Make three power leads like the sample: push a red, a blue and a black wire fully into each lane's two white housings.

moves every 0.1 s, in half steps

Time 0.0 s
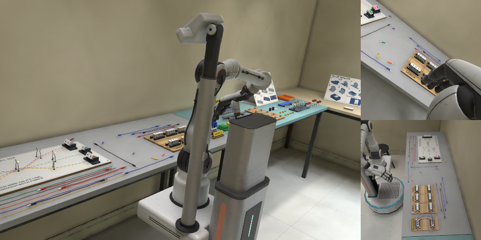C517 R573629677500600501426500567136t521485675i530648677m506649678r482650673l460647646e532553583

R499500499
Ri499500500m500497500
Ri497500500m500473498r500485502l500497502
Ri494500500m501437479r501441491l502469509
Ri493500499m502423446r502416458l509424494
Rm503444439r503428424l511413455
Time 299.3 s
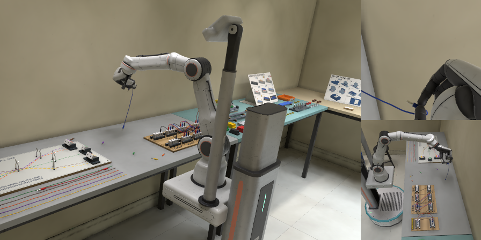C517 R438616763541559570414500551000t524555655i526576657m509564589r486561579l469559572e525560645

R455504458518492487500
R462508465514494491500
R470516470
R483536480503498497500
R499558490
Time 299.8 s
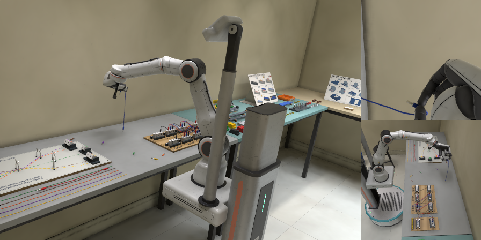C517 R428620755542547577412500547000t524555655i526576657m509564589r486561579l469559572e519561643

R514576494500502500500t501511494i502489494
R527576499500504500500t501510495i502490495
R547568499501508499500t501511494i502489494
R569552501503514497500t502513494i503488493
R585540503504520496500t502513493
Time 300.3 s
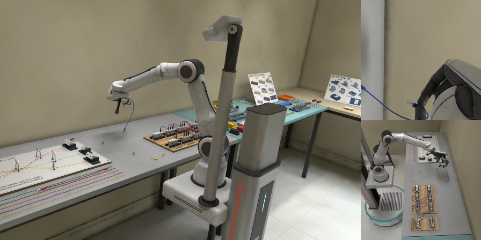C517 R437638754547546576415501553000t524555655i527576657m509564589r486561579l469559572e518562644

R593536503504522496500
R598534501504524496500
R599530503504526496500
R596530503506526494500
R598532504506526494500
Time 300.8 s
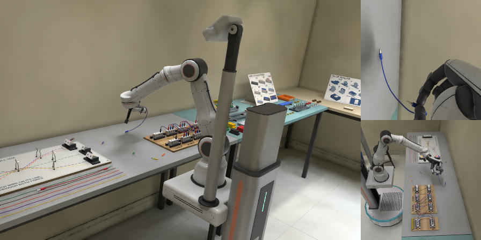C517 R463648754563541566428500569000t525555655i529576657m509564589r486561579l469559572e521561644

R596534503504524493500
R592534501503522494500
R576538500504518496500
R558544498503512497500
R538548496500508497500
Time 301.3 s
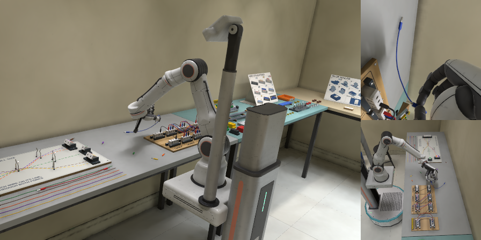C517 R485658754575536556440500580000t525555655i529576657m509564589r486561579l469559572e521562647

R524548496
R516544496t501511494i499490493
R510530496t501507496i499493496l500501499
R506516497t502508496
Rt502506497i501495497
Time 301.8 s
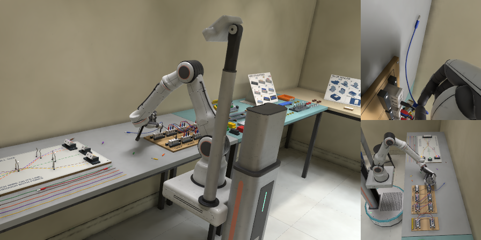C517 R489668753576536554442501581000t525555655i527576657m509564589r486561579l468560572e517564651

R503500500l501500500
hold
hold
hold
hold
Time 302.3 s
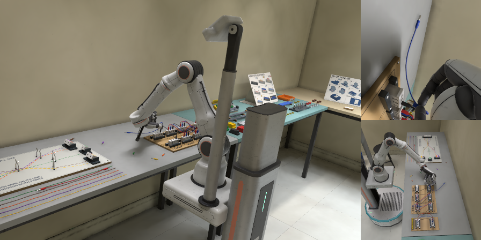C517 R489668753576536554442501581000t525555655i526576657m509564589r486561579l469560572e517564651

R503496500
hold
R503498500
hold
hold
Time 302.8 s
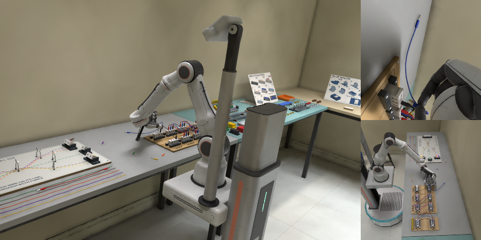C517 R489668753576536554442501581000t525555655i526576657m509564589r486561579l469560572e517564651

hold
hold
hold
hold
hold
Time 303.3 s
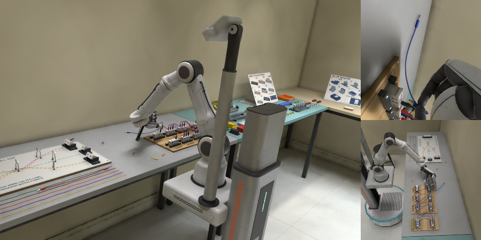C517 R489668753576536554442501581000t525555655i526576657m509564589r486561579l469560572e517564651

hold
hold
hold
hold
hold
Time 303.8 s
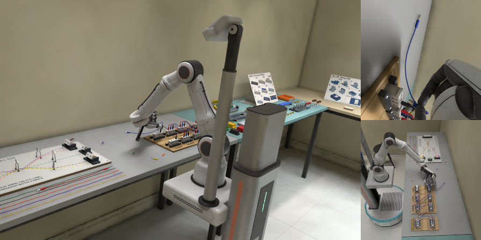C517 R489668753576536554442501581000t525555655i526576657m509564589r486561579l469560572e517564651

hold
hold
R504508499
R504514499
R504514499
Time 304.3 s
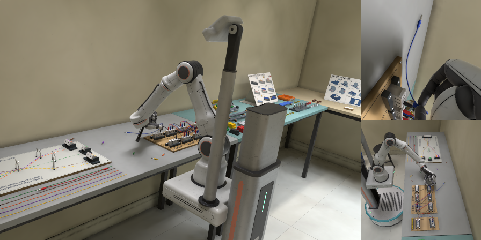C517 R489670753576536554442501581000t525555655i526576657m509564589r486561579l469560572e517565651

R503508500
R503506500
R501504499
R501502499
hold
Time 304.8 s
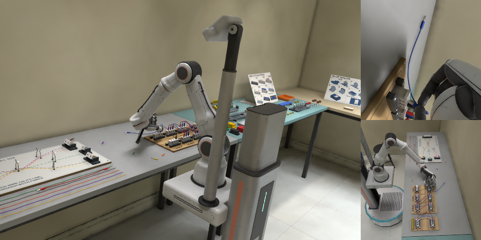C517 R489672753576536554442501581000t525555655i526576657m509564589r486561579l469560572e516566652

hold
R500502497t501509496i502492496m500500501r500500501l501499501
R497504494t501511494i502490494
R497508494t501512494i502489494
R497510494t502514493i502487493r500501499
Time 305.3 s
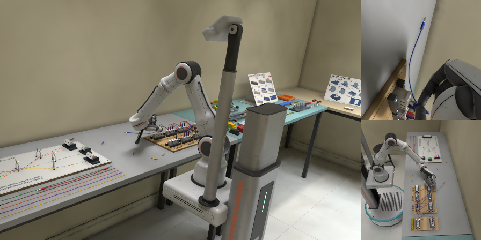C517 R489673753576536554442500581000t524555655i526576657m509564590r486561580l469559573e515566652

R499510496t503516491i503484491m500500499
R501508496t504518490i504482490
R501506496t504521488i504480487
R503508494t504522487i503478485
R503508497t505524486i505477485
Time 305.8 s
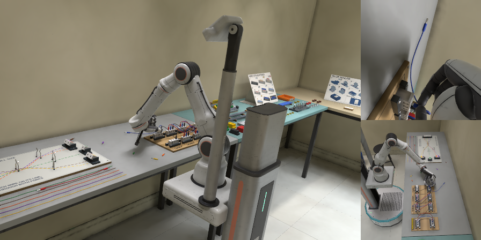C517 R489674752576536554442500581000t523556655i526576657m509564589r486561580l469559572e514567653

R503510497
R501512496i505477484
R504516496
R504516496
R504514496
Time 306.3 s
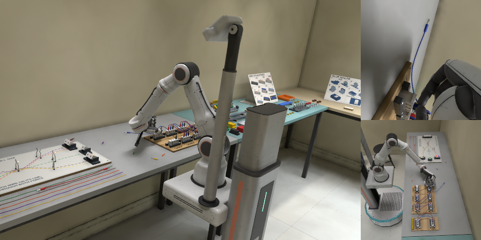C517 R488675752576536554442500581000t523556655i526577658m509564589r486561580l469559572e513567653

hold
R504514496
hold
hold
R504508499
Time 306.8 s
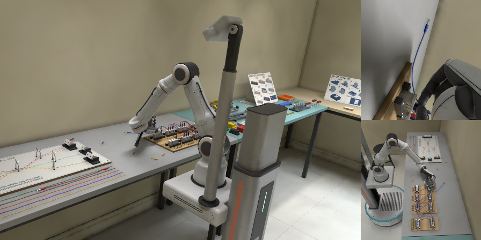C517 R488675752576536554442499581000t522556655i526577658m509564589r486561580l469559572e513568653

R504504499
R503498500
R503494500
hold
Rt504521488i505479486
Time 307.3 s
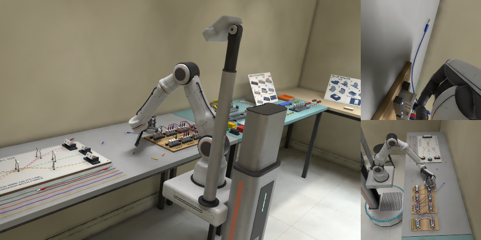C517 R488675752576536554442501581000t523556655i526576657m509564589r486561580l469559572e513567653

Rt504523486i505477484
hold
R501498499
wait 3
R501498499500500500500
hold
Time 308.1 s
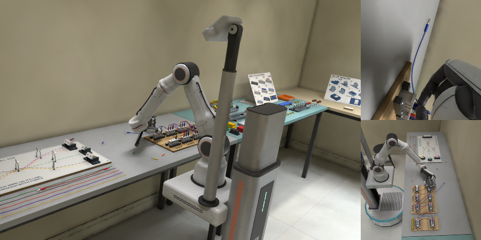C517 R488675752576535554442500581000t523556655i526576658m509564589r486561580l469559572e513567653

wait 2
Rt504522487i505478485
Rt502511494i502489493
R501496499t500499500i501500500
Ri500501500
R501496499t500498500i500502500
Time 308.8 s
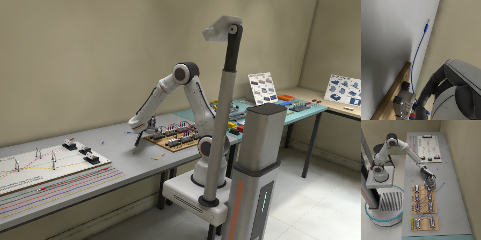C517 R488675752576535554442500581000t524555655i526577658m509564589r486561580l469559572e513567653

Rt500498500i500503500
Rt500496500i500504500
Rt500492500i499509500m500499507r500500504l501497503
Rt501494500i499507499m500497510r500497508l501497508
Rm500497511r500498505l499499506
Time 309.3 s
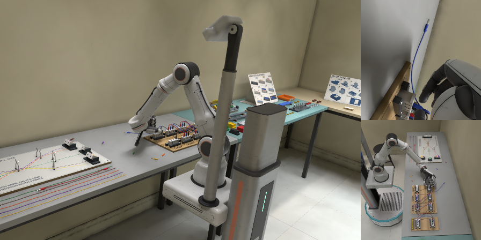C517 R488675752576535554442501581005t524547655i526586657m509561597r486559585l469556578e513567653

R501498499m500500509r500497508l500499504
Rm500501506r500498506l501500502
Rm500500503r500498506l501500502
R500498497m499500502r500500503l501500502
R496496496r500500502l500500502
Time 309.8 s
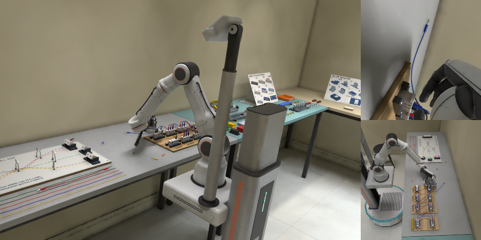C517 R488675752576535554442501581006t524547655i526587657m509561604r486557593l469556582e513567653

R491492492l500500503
R487488487m500501501
R482476484l501500502
R476464482499500501500
R470462484497502506500
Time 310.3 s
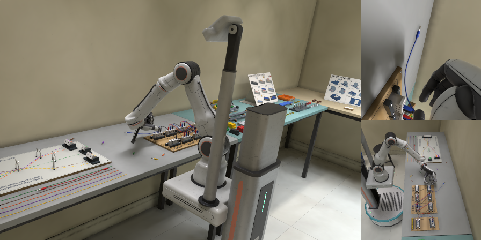C517 R482669748576536554442500581006t524547655i526587657m509562605r486557594l470556584e514566650

R470470493494504511500
R470484504487508518500
R473496516484512524500
R473504521483514528500
R473506524483514531500
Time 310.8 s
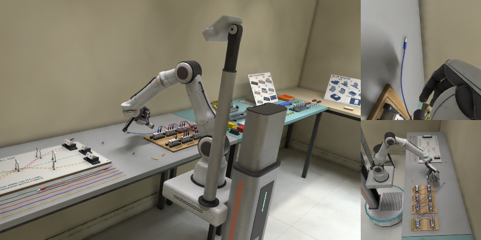C517 R474668750571557541450500587006t525547655i526587657m509562605r486557594l470556584e515565650

R473504524483514534500
R475502523485512533500
R473500524486512534500
R473500524486512534500
R475500523486512534500
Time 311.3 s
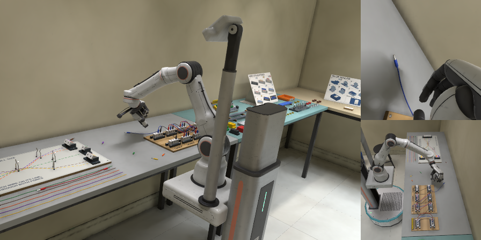C517 R465671756554581523461500592006t525547655i526587657m509562605r486557594l470556584e517566654

R475500523489512534500
R476500521489514534500
R477502523489514534500
R476504524489512534500
R476504521490512535500
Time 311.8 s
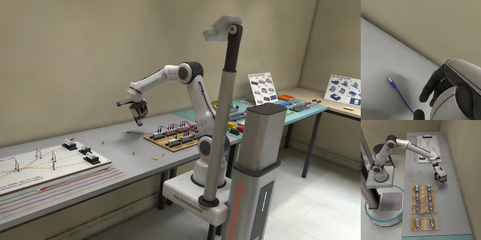C517 R457673761529595508473500596006t525547655i526587657m509562605r486557594l470556584e518567659

R479504521492512534500
R480506520493514535500
R483514517494514534500
R489522514494514534500
R492528511494512534500
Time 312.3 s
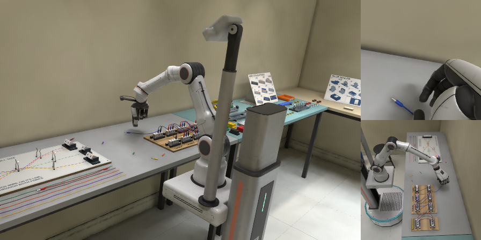C517 R450677766498600500486500599006t525547655i526587657m509562605r486557594l470556584e520568662

R493530510496512533500
R493526507497510525500
R496520504499506516500
R497510500
hold
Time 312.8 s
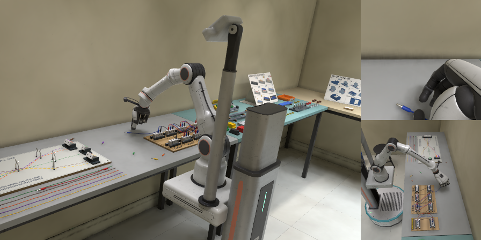C517 R447682768483598498491500600006t525547655i526587657m509562605r486557594l470556584e521569665

R501500499501500501500
hold
hold
R499498499
R494508500500498500500
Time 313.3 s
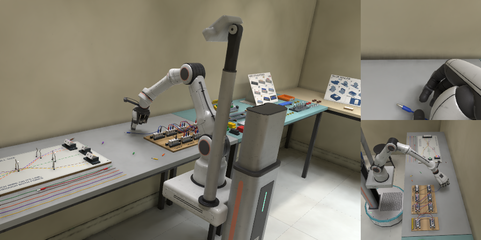C517 R447683768482598499491500600006t525547655i526587657m509562605r486557594l470556584e521569665

R489520500
R484532499499496499500
R482536499
R487528499501498499500
R496514499
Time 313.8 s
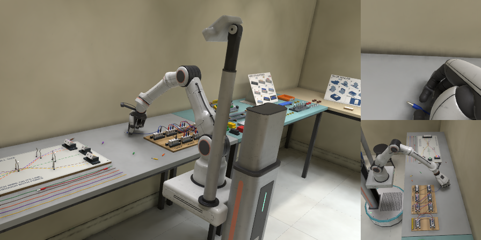C517 R443691768484599498489500599006t525547655i526587657m509562605r486557594l470556584e517573669

R501504499
hold
hold
Rt500505500i500495500
R500500500
Ri500495500
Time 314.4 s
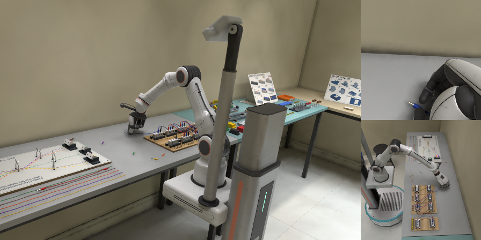C517 R443691768483599498489500599000t525551655i526583657m509562605r486557594l470556584e517573669

Rt499503500i500495500
Ri500495500
Rt500502500i501495500
Rt500503500i501495500
Rt500504500i500495500
